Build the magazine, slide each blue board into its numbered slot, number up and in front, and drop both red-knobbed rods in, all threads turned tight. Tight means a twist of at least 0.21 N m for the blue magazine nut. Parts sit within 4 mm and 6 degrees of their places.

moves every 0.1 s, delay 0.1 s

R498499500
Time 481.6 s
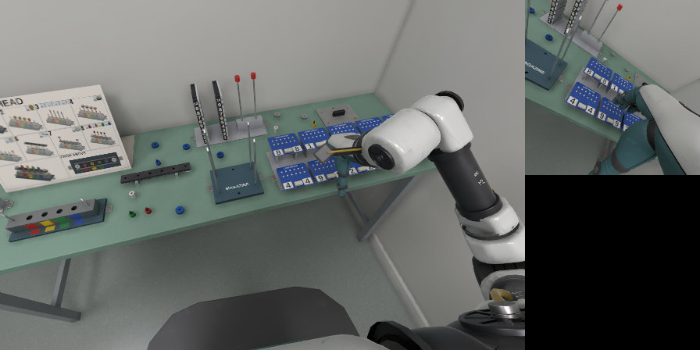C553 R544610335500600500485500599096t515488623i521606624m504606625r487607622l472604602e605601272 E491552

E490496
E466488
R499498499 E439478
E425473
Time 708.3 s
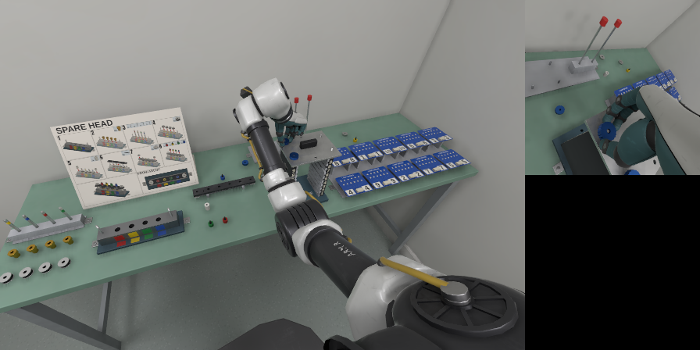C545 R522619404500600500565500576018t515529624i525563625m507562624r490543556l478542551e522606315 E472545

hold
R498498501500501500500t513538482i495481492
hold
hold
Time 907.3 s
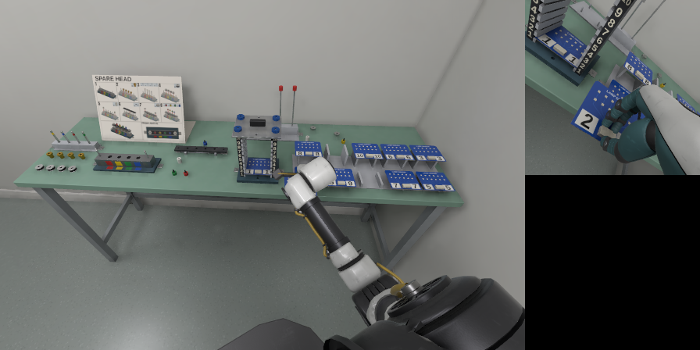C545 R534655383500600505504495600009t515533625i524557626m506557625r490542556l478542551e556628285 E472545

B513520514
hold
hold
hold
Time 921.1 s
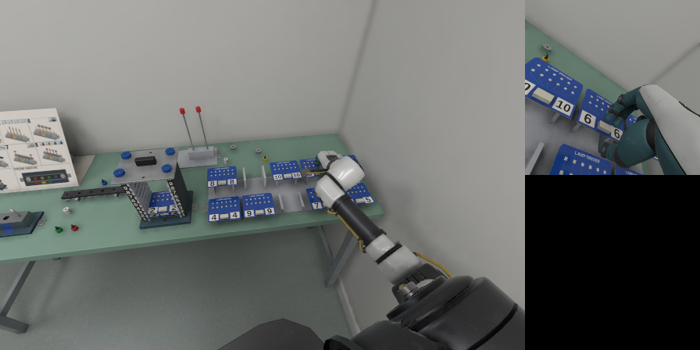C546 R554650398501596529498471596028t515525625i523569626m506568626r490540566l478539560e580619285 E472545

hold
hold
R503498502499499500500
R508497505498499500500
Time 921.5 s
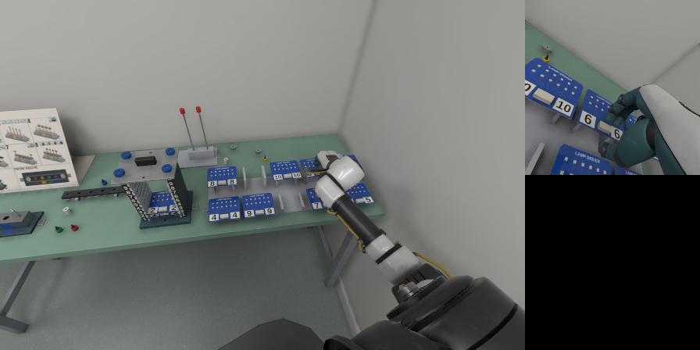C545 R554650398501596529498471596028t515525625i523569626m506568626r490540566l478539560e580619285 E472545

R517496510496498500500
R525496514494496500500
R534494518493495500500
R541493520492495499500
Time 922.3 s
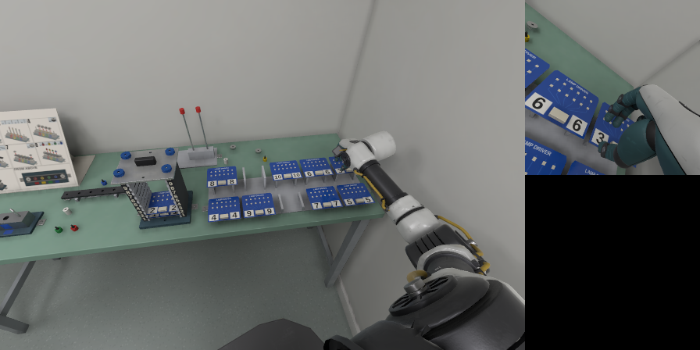C546 R579649411499599511487489599028t515525625i523569626m506568626r490540566l478539560e585603302 E472545

R521506506496498500500
R512506502498499499500
R504503500
R501499499500500499500
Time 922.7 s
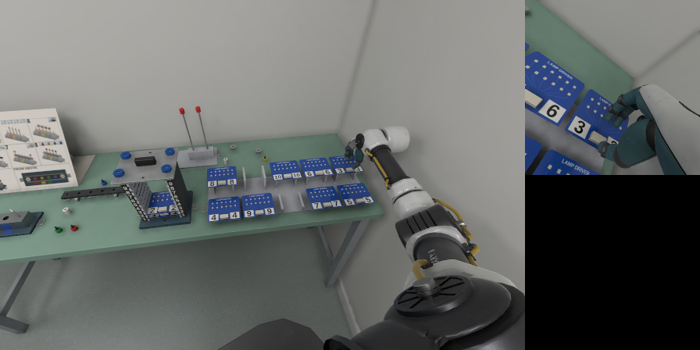C546 R587651413499600506485494599028t515525625i523569626m506568626r490540566l478539560e581601307 E472545

hold
hold
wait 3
R498497497
hold
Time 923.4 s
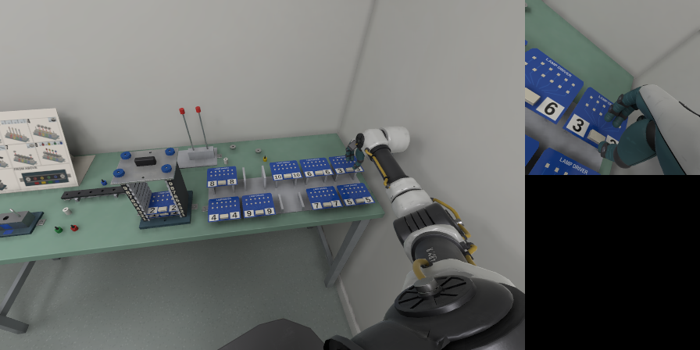C546 R587651413499600505485495599028t515525625i523569626m506568626r490540566l478539560e582601307 E472545

hold
hold
R500501499
R499506499
R499512498
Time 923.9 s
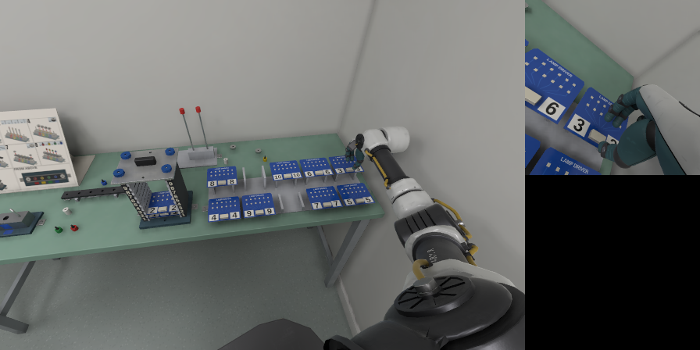C546 R587652413499600505485494599028t515525625i523569626m506568626r490540566l478539560e581601307 E472545

R498515497
R499513498
R499509498
hold
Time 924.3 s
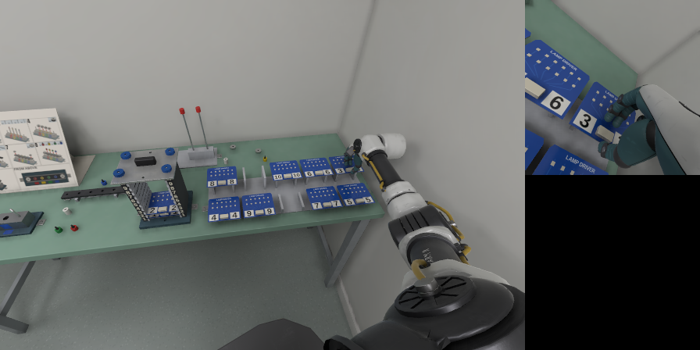C546 R587658413499600505485495599028t515525625i523569626m506568626r490540566l478539560e579602308 E472545

R499500498
hold
Rm501500500
Ri500499500
Rt500507500i500494500m500495500
Rm500495500
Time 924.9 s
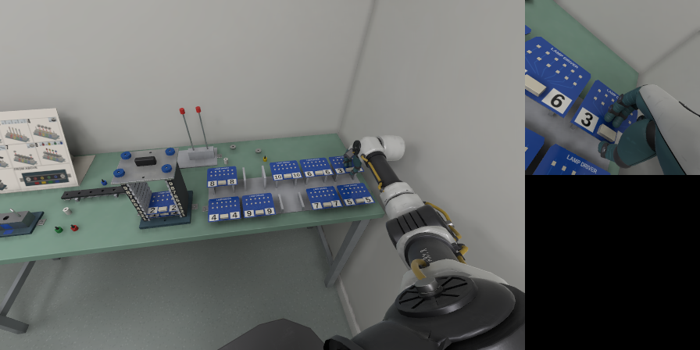C546 R587659413499600506485494599028t515525625i523568626m507568625r490540566l478539560e578603308 E472545

Ri500494500m500495500
R499499498499501500500t500506500i500493500m500494500
Rt500506500i500493500m500495500
R499500498t500507499i500493499m500494499
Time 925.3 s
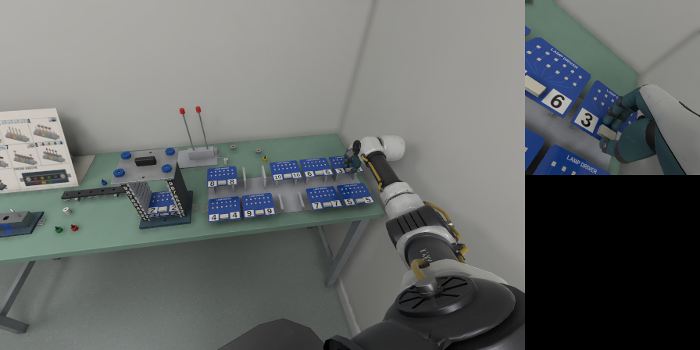C546 R587659413499600505486495599014t515532625i524562626m506561626r490540566l478539560e578602308 E472545

Rt500501499i500492499m500497500
Rt501507498i500496499m500498499
Rt501512496i499495498m499496498r500500498l501500498
Rt502519494i498494497m499494497r500500497
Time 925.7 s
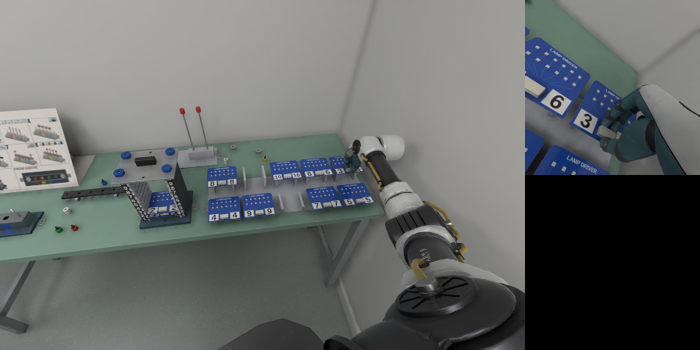C546 R587658413499600505486495599011t515532625i524558626m507559626r490540566l478539559e578602308 E472545

R499497497t502519494i498493497l501500497
R500492497i498492497r500500497
R500483498m500493497r500500497l501500498
R499473497l500500498
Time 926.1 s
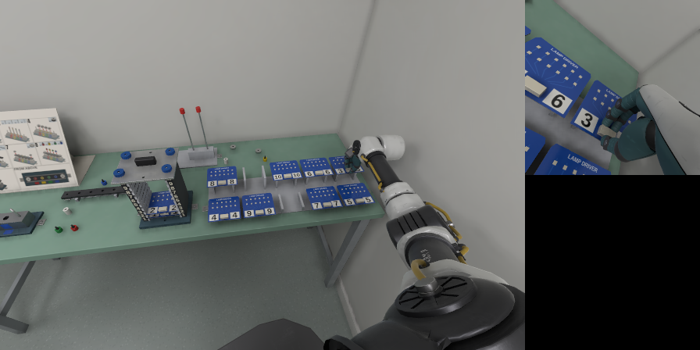C546 R587657413499600505486495599009t514535625i524558626m506559625r490540562l479540556e580602307 E472545

R495469493r500500497l500500498
R489469488
R478475483r500501497l500501498
R468482478
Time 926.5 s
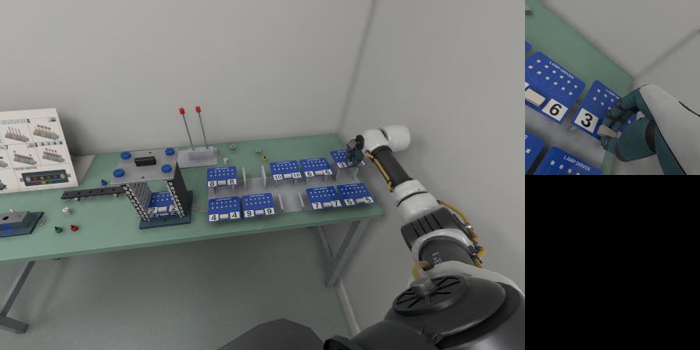C546 R584647410500600505486495599009t514535625i524558626m506559625r490540559l479540554e588600302 E472545

R462491476
R463496477r499501498l500501498
R469498481
R479499487
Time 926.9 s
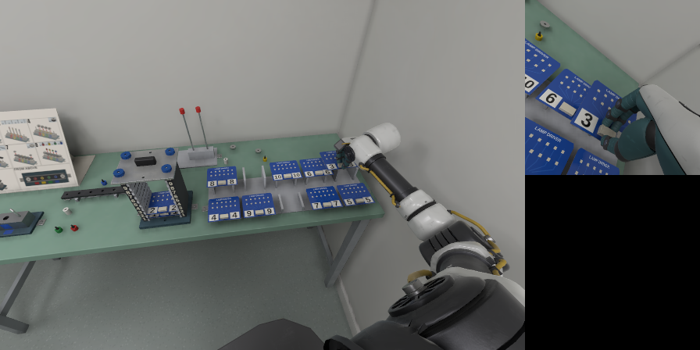C546 R570644402500600505486495599009t514535625i524558626m506559625r490541557l478541552e591603296 E472545

R488499493r500502499
hold
R498498499
hold
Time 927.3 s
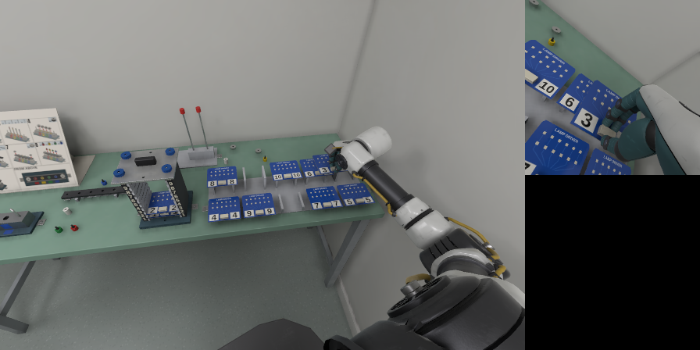C546 R566644399500600505486495599009t514535625i524558626m506559625r490543556l478541551e591604295 E472545

hold
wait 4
R499498500 B500503502
B498510506
B496521512
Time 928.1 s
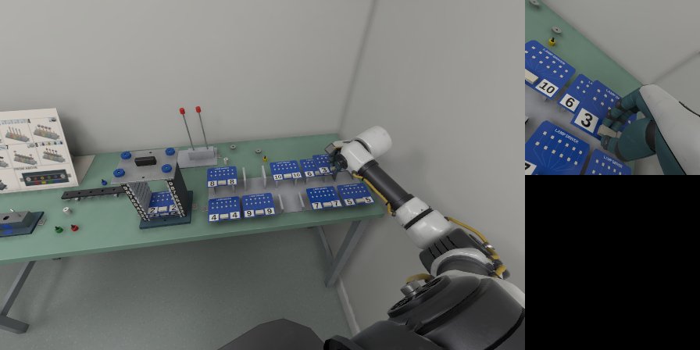C546 R566644399499600505486495599009t514535625i524558626m506559625r490543556l478541551e589604294 E472545

B493533519
B491543525
R497496496 B490551529
B489556532
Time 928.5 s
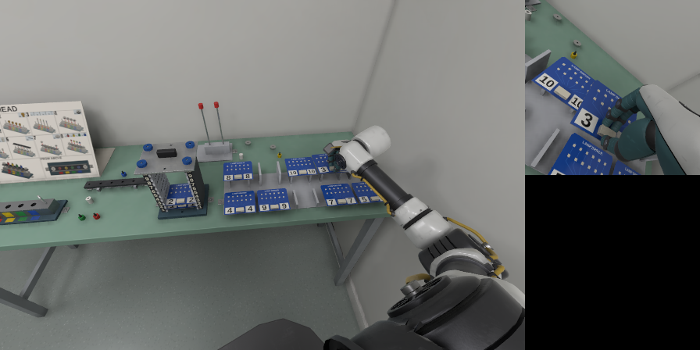C546 R565644399499600505486495599009t514535625i524558626m506559625r490543556l478541551e587604293 E472545

B487560534
B487560535
B488558535
B488555533
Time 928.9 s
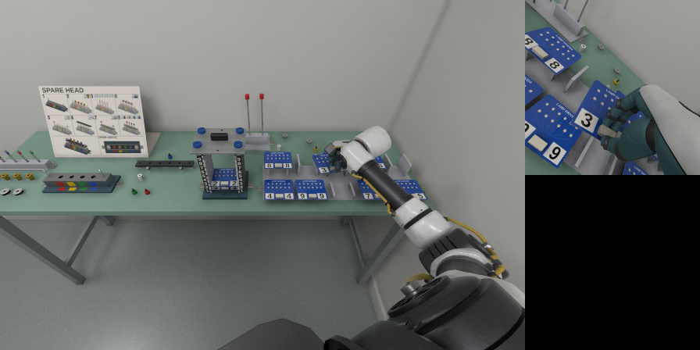C546 R566644399500600505486495599009t514535625i524558626m506559625r490543556l478541551e588604294 E472545

B489550529
B491543525
B494533519
B496523513
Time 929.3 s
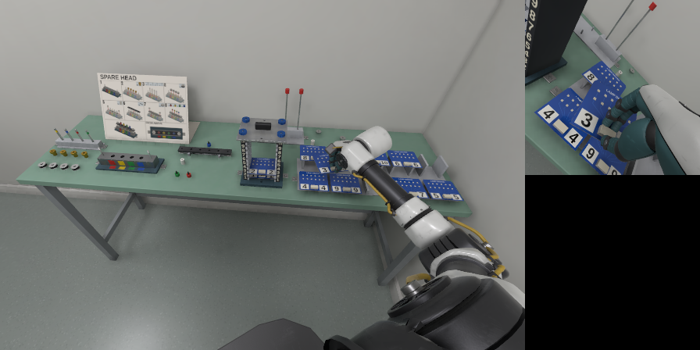C545 R567644400500600505486495599009t514535625i524558626m506559625r490543556l478541551e590604296 E472545

B498511506
hold
hold
hold
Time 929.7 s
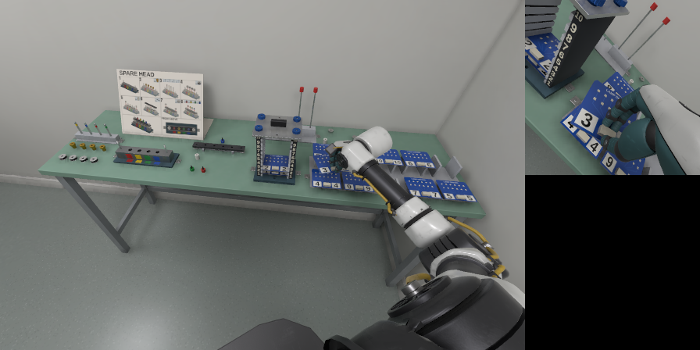C545 R567644400499600505486495599009t514535625i524558626m506559625r490543556l478541551e592604296 E472545

hold
hold
hold
hold
